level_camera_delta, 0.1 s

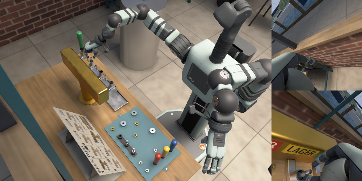R -196 955 910, -5 100 -3, -100 -5 2, 11, tips 13 23 105, 13 57 106, 6 37 57, -8 34 52. L 270 695 247, -1 100 -1, 8 1 100, 81, tips 13 10 103, 18 -89 104, 3 -89 105, -11 -90 102. Base. Camera 1237, 5 81 58, 100 -7 0

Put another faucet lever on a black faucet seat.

R516470487500500499501t500500500i500499500m499500504r500500503 L500500500500500500500 B500500500
